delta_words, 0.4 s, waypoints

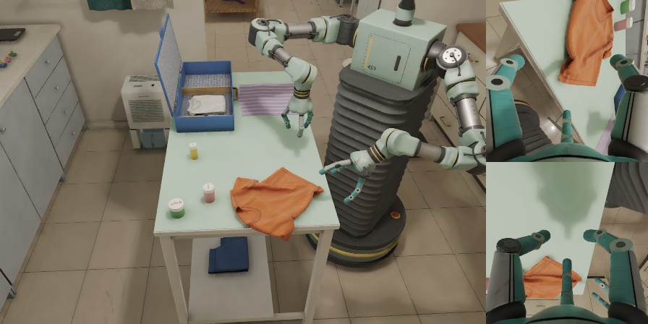R 210 908 1230, 0 100 0, 89 0 -45, 59, tips 0 -38 147, 33 19 147, -33 19 147. L 315 945 973, -73 68 -6, -66 -73 -19, 140, tips 0 78 146, 67 -39 146, -68 -39 146. Base. Camera 1855, 0 66 75, 100 1 0

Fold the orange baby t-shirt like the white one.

R left 1 tipaway 0t500500500i500500500m500500501 L left 53 up 4 away 3 tipaway 3 tipright 31 open 1t500500500i500500500m500500500 B500500500
